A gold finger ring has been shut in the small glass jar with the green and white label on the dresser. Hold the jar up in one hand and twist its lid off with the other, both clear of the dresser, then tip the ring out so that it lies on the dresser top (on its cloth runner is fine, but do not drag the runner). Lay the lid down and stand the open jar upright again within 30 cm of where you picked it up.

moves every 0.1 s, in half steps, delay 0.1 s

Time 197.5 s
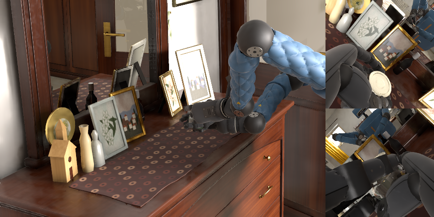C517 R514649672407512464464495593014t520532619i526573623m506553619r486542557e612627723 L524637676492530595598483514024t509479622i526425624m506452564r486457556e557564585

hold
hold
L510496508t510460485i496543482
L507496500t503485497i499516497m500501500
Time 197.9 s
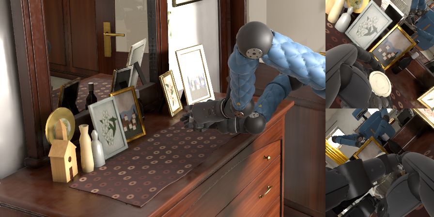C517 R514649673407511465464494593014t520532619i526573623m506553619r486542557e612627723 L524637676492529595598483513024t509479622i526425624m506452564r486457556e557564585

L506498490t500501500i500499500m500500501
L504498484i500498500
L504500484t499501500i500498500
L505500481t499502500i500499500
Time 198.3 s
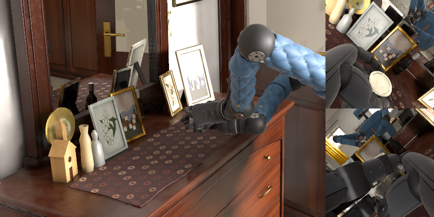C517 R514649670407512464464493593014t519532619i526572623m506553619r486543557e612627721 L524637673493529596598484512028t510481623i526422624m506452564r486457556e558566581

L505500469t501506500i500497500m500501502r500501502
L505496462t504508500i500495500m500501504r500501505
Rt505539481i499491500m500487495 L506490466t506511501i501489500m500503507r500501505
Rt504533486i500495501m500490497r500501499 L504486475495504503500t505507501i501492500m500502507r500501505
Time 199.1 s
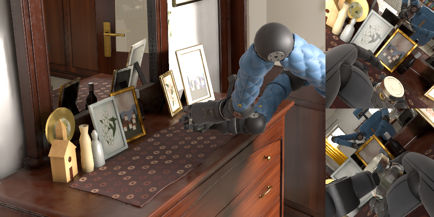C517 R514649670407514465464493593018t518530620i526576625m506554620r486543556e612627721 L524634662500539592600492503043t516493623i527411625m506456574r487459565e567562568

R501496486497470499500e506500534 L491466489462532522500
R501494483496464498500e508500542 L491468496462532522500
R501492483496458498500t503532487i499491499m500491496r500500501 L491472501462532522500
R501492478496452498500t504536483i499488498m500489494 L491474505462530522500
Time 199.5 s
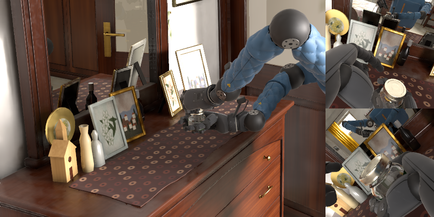C517 R514649666417514446446496584018t519531620i526577625m506554620r486543556e613626728 L522628658512564576598506479041t516493623i527415625m506456575r487459566e575555565

R503492477495450499500t505540480i499485498m500486493 L493478509462530522500
R504492479495450499500t506542478i499485498m500486493 L495482515464532521500
R505492481496452498500i499487498m500487494 L497488518464532521500
R503494482496454498500 L498492520462530522500
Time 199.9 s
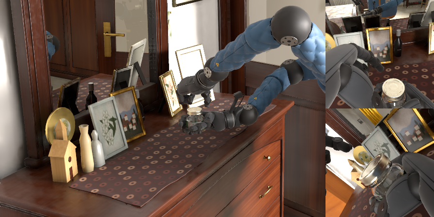C517 R514648660442512420419499559015t519531620i526573624m506552618r486543557e614624735 L520625659515585551588512454041t516493623i527415625m506456575r487459566e575554567

R505494485496460498500 L502496522462532522500
R507496491496468498500i499490499m500488495 L503498521464532521500
R504496495497480499500 L503502517466530520500e474508531
R503498498500488500500t505540479i499492500m500489496 L504504514467528519500e473514525
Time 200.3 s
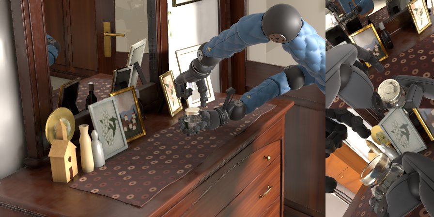C517 R515647656466510407406502535014t519531620i526572623m506552618r486543557e617632736 L519625662510596525574510434041t516493623i527415625m506456575r487459566e571553574

Rt504535484i500495500m500492497r500500499 L503504510476520514500e478512518
Rt503529489i500498501m500494499 L503500505486512511500e487508513
Rm500494498 L505498501493506504500
Rt503530488i500495500 L505498501498502501500
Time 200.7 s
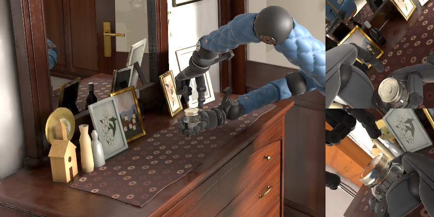C517 R516647655474510404404502527017t519530620i526575624m506553620r486543556e617635734 L518626664499600502560502420041t516493623i527415625m506456575r487459566e568555578

hold
hold
hold
Lt500502501i500497501m500500504
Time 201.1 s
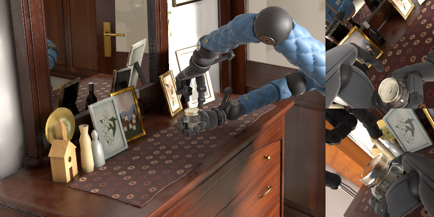C517 R516647655473510404404502527018t519531620i526576625m506554620r486543556e617635734 L518626664498600501559502419041t516493623i527415625m506456575r487459566e567555578

Lt500508501i501490501m500495522
Lt500515500i501485500m500476542
Lt501516498i501486499m500445543
Lt501512498i501489498m500447527
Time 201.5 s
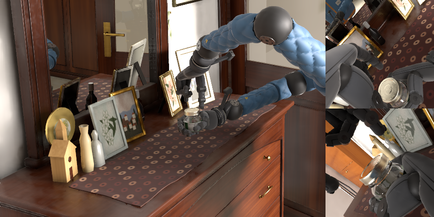C517 R516647655473510404404502527018t519531620i526576625m506554620r486543556e617635734 L518626664498600501559502419056t516501624i528405626m506452598r487459566e567555578

Lm500460507
Lm500482500
hold
hold
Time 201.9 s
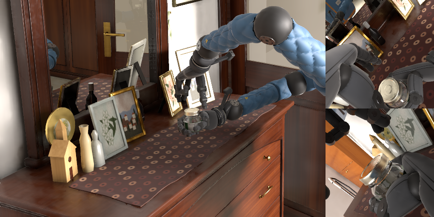C517 R516647655473510404404502527018t519531620i526576625m506554620r486543556e617635734 L518626664498600501559502419096t517512622i529395624m506396624r487459566e567555578

hold
L504500500499500498500t500499501i500502501m500501500
L503504501501500497500t500494502i499507501m500507500e484518496
L500508500501500495500t500489502i499511501m500512500e479528492
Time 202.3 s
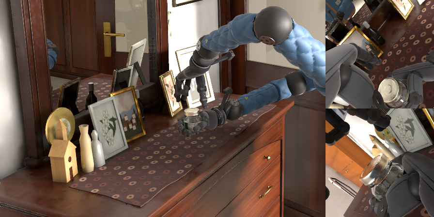C517 R516647655473510404404502527018t519531620i526576625m506554620r486543556e617635734 L518627664499600501559501419096t517513622i529396624m506393625r487459566e567555578

L500514500503500494500t500486501i499512500m500512500e480528493
L503518501t500489500i499510499m500512500
L503516501t499491499i499510499m500512500
L505514501t499496500i500504500m500505500
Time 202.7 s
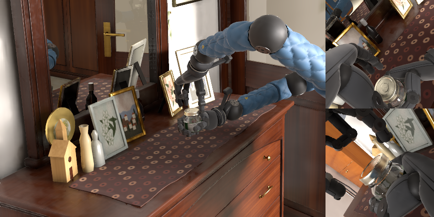C517 R515647655473510404404502527018t519531620i526576625m506554620r486543556e618635734 L518630664503600502559500419073t517498624i527410625m506407625r487459566e564560576

L505514501t500494500i500503500m500505500
L503510501t500492500i500504500
L503504501t501478498i499511499m500509498r500500498
L504500500t500498500i500504500m500504500r500500501
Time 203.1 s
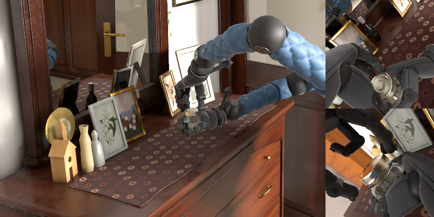C517 R516647655473510404404502527018t519531620i526576625m506554620r486543556e618635734 L518634664503600502559500419059t517491624i527416625m506415625r487459566e563560577

Lt500498500i500505500m500505500
Lt500498500i500503500m500501500r500500501
Lt502473494i499514498m500512497r500500498
Rt504534485i499490499m500490495 Lt505454483i498523495m500521493r500500497
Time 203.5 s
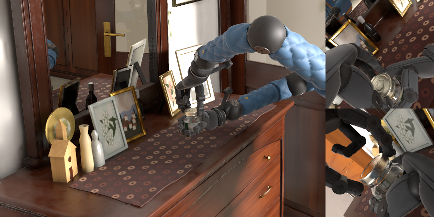C517 R516647655473510404404502527018t519531620i526576625m506554620r486543556e618635734 L518634664503600502559500419047t517484624i526421624m506420624r487459567e563560577

L503496501500498500500t506448475i498529492m500526491r500500497
Rt503529489i499494500m500492497 L503496501499486498500t506450476i498530492m500526491r500500497e500492512
Rt504531487i499493499m500492497 L504496502499470498500t507449475i497532491m500529490r500500497e506480522
Rt504536484i499489499m500490496 L505496501497452499500r500500497
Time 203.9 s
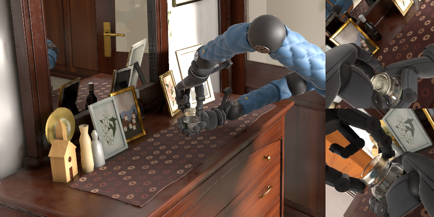C517 R515647655473510404404502527017t520531620i526575624m506553619r486543556e618635734 L518634664503600502562500422041t516479623i526422624m506421624r487459563e564559578

L504496500497440499500t509448474r500500497e518456550
Rt503531487i499494500m500492497 L505496501497430499500e501482541
Rt504535484i499492499m500490496 L503498501497420499500r500499497e483506538
Rt505540480i499488498m500488494 L501498502497416499500e470518543
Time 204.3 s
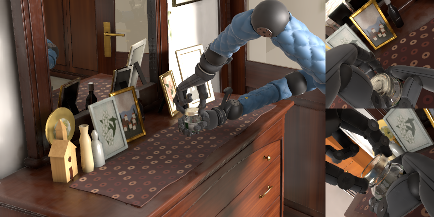C517 R516647655474510404404502527016t520531620i526574624m506553619r486543556e617635734 L519634664503600502589498455041t515480623i526423624m506422624r487459560e567551586

Rt506542477i499486498m500486493 L501496502499414498500e464526549
L504496502499414498500t510448473r500499498e461534556
Ri499489499m500488495r500500501 L504498500496414498500e458544559
L504498500496420498500e457554553
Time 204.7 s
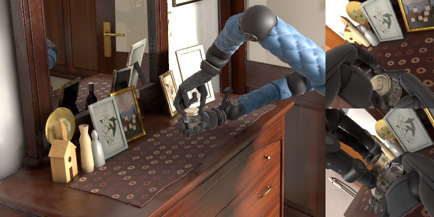C517 R516647655474510404404502527014t520531620i526572624m506552618r486543556e617635734 L518634665503600503598497518041t515480623i526423624m506422624r487458557e560557596

L504498500496430498500e455566543
L504496500496446498500e463564531
L506496499499462498500e474550522
L506498499500478500500
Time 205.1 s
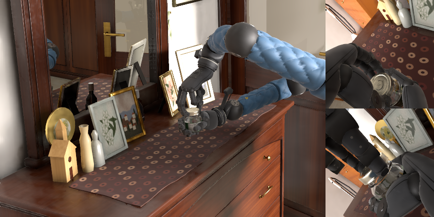C517 R516647655473511404404502527015t520531620i526572624m506552619r486543557e617635734 L518634665503600502576496565041t516479623i526423625m506421624r486458556e551569605

hold
hold
hold
R504496500500500500500
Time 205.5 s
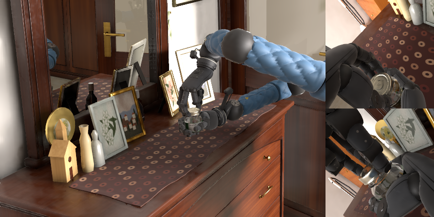C517 R516647655473511404404502527015t520531620i526572624m506552619r486543557e617635734 L518634665502600503569497572041t516479623i526423625m506422624r486458556e550572606

hold
hold
hold
hold
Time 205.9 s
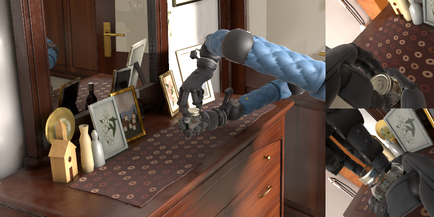C517 R516647655473511404404501527015t520531620i526572624m506552619r486543557e617635734 L518634665503600502569497572041t516479623i526423625m506422624r486458556e550572606

R504496500500500500500
hold
hold
hold
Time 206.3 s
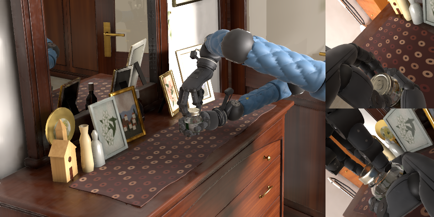C517 R516648655473511404404501527015t520531620i526573624m506552619r486543557e617635734 L518634665503600502569497572041t516479623i526423625m506422624r486458556e550572606

R504494502t502527489i499493499m500493497
R502494503497500499500t500505499i500499500m500499500
R500494504t500499500i500501500m500501500
Ri500502500m500502500
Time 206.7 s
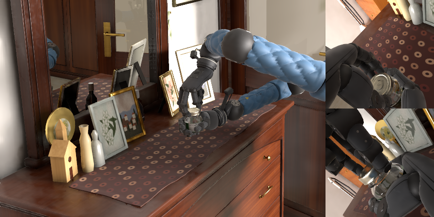C517 R516647655473511404404501527016t520530620i526572624m506552619r486543557e617635734 L518634665503600502570496572041t516479623i526423625m506422624r486458556e550572606

Rt501502499i500502500m500502500
R504494502499498498500t501501499i500503500m500502500
Rt500494501i501508501m500514503r500498503
Rt499484503i502516501m500529504r500499504
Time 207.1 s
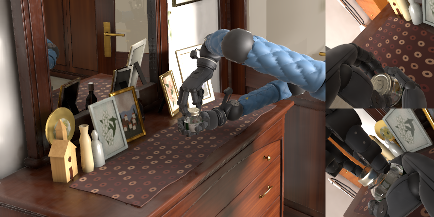C517 R516647655473510404404502527023t519526620i526575624m506555619r486543557e618635734 L518634665503600503569496572041t517479623i526423625m506422624r486458556e550572606

R505496501500500500500t498476503i502519501m500533504r500498508
Rt498474501i501513500m500522502r500499507
Rt498489500i500504500r500500507
Rt499499500i500498500r500500507 L503496501
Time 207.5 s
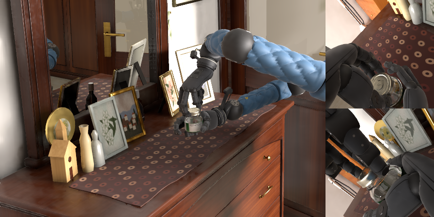C517 R516647656473510404404503527071t518503624i528595625m506588624r487541564e618635734 L518634665503600502570496572041t517479623i526423625m506422624r486458556e550572606

Ri500496500r500499506
Rt500503501i500496500
Rt500502500r500500498
R504496502r500500496
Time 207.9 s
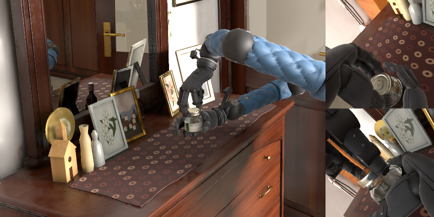C517 R516647655473510404404503527072t517502624i528592625m506590624r487540571e618635734 L518634665503600502570496572041t517479623i526423625m506422624r486458556e550572606

Rr500500496
R505498504
R505500504
R506500506
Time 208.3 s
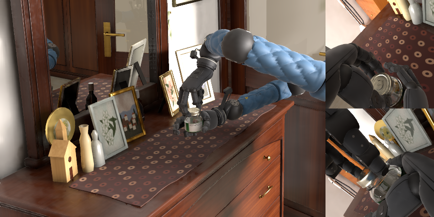C517 R516647656473510404404503527070t517503624i528591625m506590624r487540567e618635735 L518634665503600503570496572041t517479623i526423625m506422624r486458556e550572606

R507498508
R507498508
R507498508
hold
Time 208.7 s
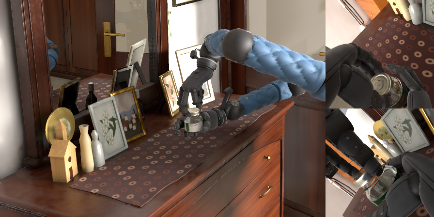C517 R516648657473510404404503527070t517503624i528591625m506590624r487540567e618636736 L518634665503600503570496572041t517479623i526423625m506422624r486458556e550572606

hold
hold
R505496501t500502500m500499501 L504496500500516500500t509450475i497530491m500527490e497508490
R506496506t500501500i500499500m500500501 L505496501500534500500t508456481i498527493m500524492
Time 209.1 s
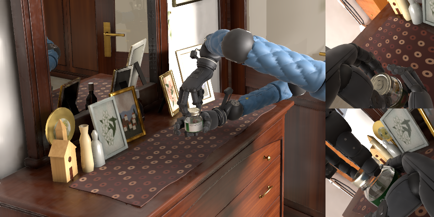C517 R516648658473510404404503527070t517503624i528591625m506590624r487540567e619636736 L518634665503600503570496572041t517479623i526423625m506422624r486458556e550572606

R508496509 L504496500501552502500t507459484i498524494m500522494
R509496511 L504496500504568502500t505462486i498523495m500520495
R509496515 L505498497504584502500t504464487i498522495m500518495e503520422
R509496515 L503496498504598502500t504465488i498521495
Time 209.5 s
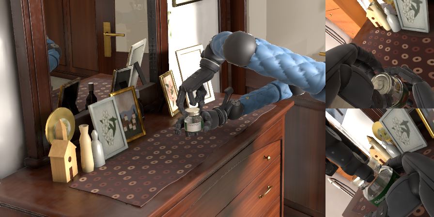C517 R517648660473510404404503527069t517504624i527590625m506590625r487540567e619636738 L519634665503600502591496541041t519480624i526423625m506422624r486458556e550573596

R509496515502500499500 L503496498504602502500t503469490i498519496m500515495
R509494515504500500500 L505496497504602502500e522514420
R509492511508498498500 L504496500504594502500m500515496e526496438
R509492507511498498500 L504494500504582502500
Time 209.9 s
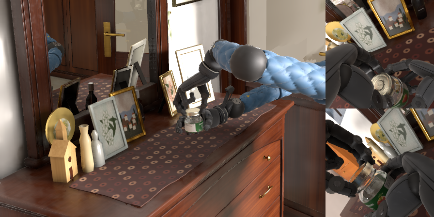C517 R518648663473512404404503527069t517504624i527590625m506590625r487540567e620634742 L519634664504600502594497467042t519481623i526423625m506422624r486458556e553577577

R507492508512500497500 L502496499504576502500
R505494504514500496500 L499498498503572501500
R503490501516500495500 L501496497503570501500t502469491
R504490500518500494500 L503496498504570502500
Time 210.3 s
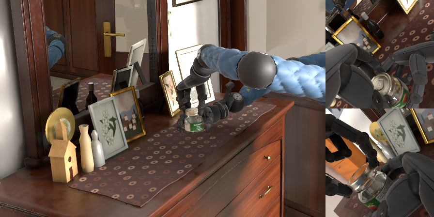C517 R519648664474521406404502527069t517504624i527590625m506590625r487540567e618623745 L519634664503600502559500419042t519481623i526423625m506422624r486458556e556581569

R504488500518500494500 L502496499504572502500
R504490500518500494500 L502496499502572503500
R503490501519500496500 L503498501502570503500
R503488501519498496500 L503498501501568502500e480502544
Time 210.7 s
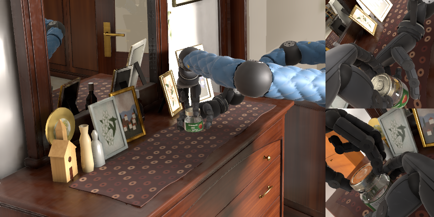C517 R519647664475534409404503527069t517504624i527590625m506590625r487540567e615606742 L519634663503600502510502400042t518481623i526423625m506422624r486458556e553586570

R503490498516498495500 L503496501501560502500e484490547
R503490501512500497500 L503494501501544502500
R504492500508500498500 L504496500501526502500t502468490i499518496
hold
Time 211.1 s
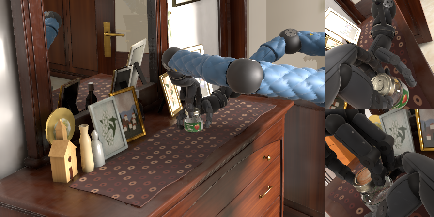C517 R519646664477545414404503527069t517504624i527590625m506590625r487540567e614595738 L518634663503600502467503406042t518481623i526423625m506422624r486458556e550586578

L503496501500502500500
hold
hold
hold
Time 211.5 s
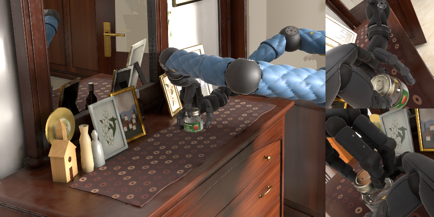C517 R519646664477546414404503527069t517504624i527590625m506590625r487540567e614594737 L518634663503600503462504407042t516481623i526423624m506422624r486458556e549586580

hold
R503498501
hold
hold
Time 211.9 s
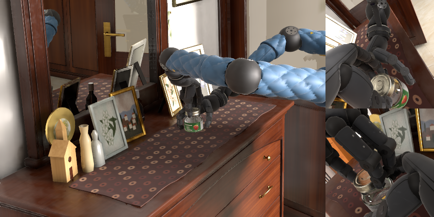C517 R519646664477546414404503527069t517504624i527590625m506590625r487540567e614594737 L518634663503600503462504407042t516481623i526423624m506422624r486458556e549586580

hold
Rt500505500i500496500m500495500
hold
Rt500505500i500496500m500495500
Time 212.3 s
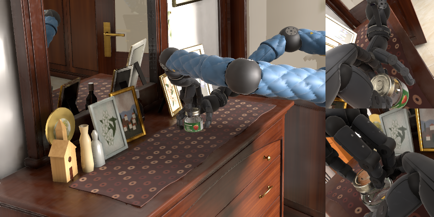C517 R519646664478546414404503527068t517505624i527589625m506589625r487540567e614594737 L518634663503600503462504407042t516481623i526423624m506422624r486458556e549586579

Rt500505500i500496500m500495500
Rt500505500i500496500m500495500
Ri500496500m500495500
Rt500499500i500495500m500500499
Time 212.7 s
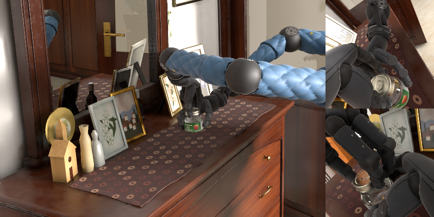C517 R519646664478546414404503527056t517511624i527584625m506583625r487540567e614594737 L518634663503600503462504407042t516481623i526423624m506422624r486458556e549586579

Rt500499500i500501500m500499499
Rt500512499i500496499m500494498r500500499 Lt505468491
Rt501525497i499490499m500488498r500500497
Rt502535493i499484498m500483496
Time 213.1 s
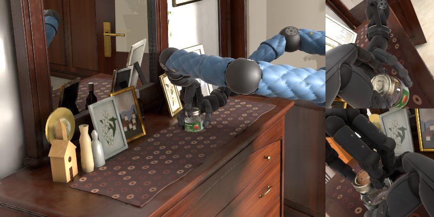C517 R519646664478546414404503527055t517511624i527582625m506582624r487540567e614594737 L518634663503600503462504407042t516481623i526423624m506422625r486458556e549586579

Rt503533493r500500497
R503496501t503533492i499483498m500481496r500500497
Rr500500497
Rt504533492r500500497
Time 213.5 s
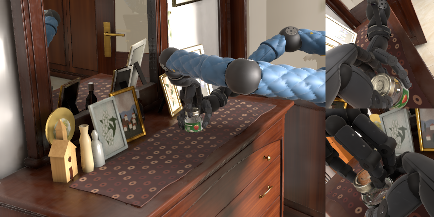C517 R519646664478546414404503527051t516514624i527581625m506582624r487540563e614594737 L518634663503600503462504407042t517481624i526423624m506422624r486458556e549586580

hold
Rr500500497
L504496500500494500500
L504496500500478500500
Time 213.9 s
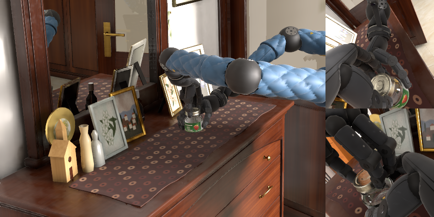C517 R519646664477546414404503527051t516513624i527581625m506581624r487540560e614594737 L518634663503600503463504407042t517481624i526423624m506422624r486458556e549586579

Rr500501498 L505496501497460499500
L505496501497442499500
L505496501497432499500
Rr500502499 L505496501499430498500e524460479
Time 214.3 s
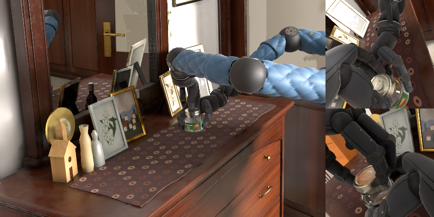C517 R519646664478546414404503527051t516514624i527581625m506582625r487541557e614594737 L519634664503600502490502401042t517481624i526423624m506422624r486458556e552584574

L504496502499430498500
L504494502497432499500
L505496504497434499500
L505496504497432499500e518444527
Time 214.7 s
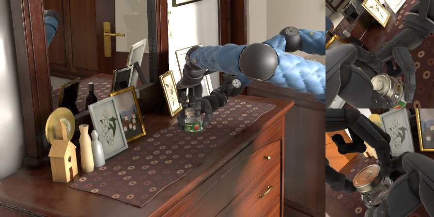C517 R519646664478546414404503527051t516514624i527581625m506582625r486543556e614594737 L519634664503600502541501409042t517481624i526423624m506422624r486458556e558574571

L504496502499432498500
L504496502499430498500e509454543
L504496502497428499500e495476542
L502496503496422498500e482498548
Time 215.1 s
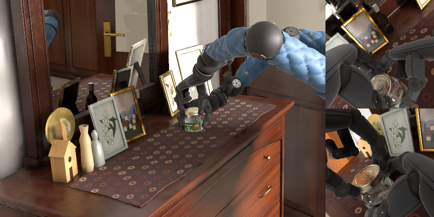C517 R519646664478546414404503527051t516514624i527581625m506582625r486543556e614594737 L519633664503600503581499441042t517481623i526423624m506422624r486458556e562562577

L502496503496410498500e471510561
L500496504497400499500e462524573
L500494504497396499500e463528582
L501496502498404497500e474520585
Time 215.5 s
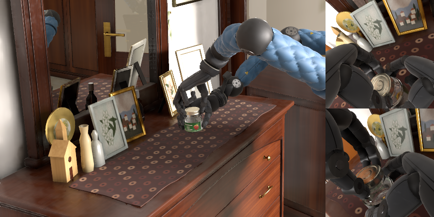C517 R518645664477546414404503527051t516514624i527581625m506582625r486543556e614594737 L518633665503600502600497503042t517481624i526423624m506422624r486458556e556564589

L503496501496420498500e485510574
L504496500497438499500e484522556
L503498501497456499500e481534535
L502496499499474498500e483532519
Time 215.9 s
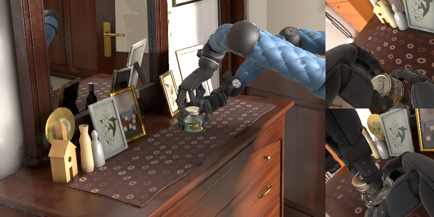C517 R519646664478546414404503527051t516514624i527581625m506582625r486543556e614594737 L518633665503600502583496556042t517481624i526423624m506422624r486458556e552567603

L503490501
L503490501500498500500
hold
hold
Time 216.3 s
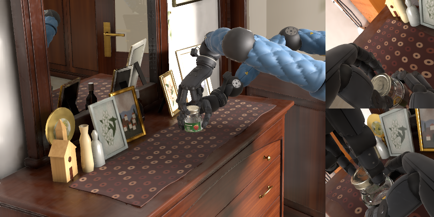C517 R519646664478546414404503527051t516514624i527581625m506582625r486543556e614594737 L518632665503600502572496569042t517481624i526423624m506422624r486458556e550571605

hold
Rt505533492 L504486500
L503474498
L500462493500506500500
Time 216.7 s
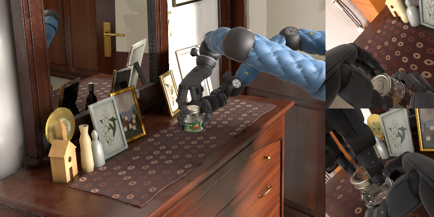C517 R518646664478546414404503527051t517514624i527581625m506582625r486543556e614594737 L518631665503600502572496569042t517481624i526423624m506422624r486458556e551570605

L498458485500514500500
R504496500499502498500 L498466480501524502500
R504494500496502493500 L497476483501532502500e502504460
R504492502490504487500 L496484481499534503500e501508458
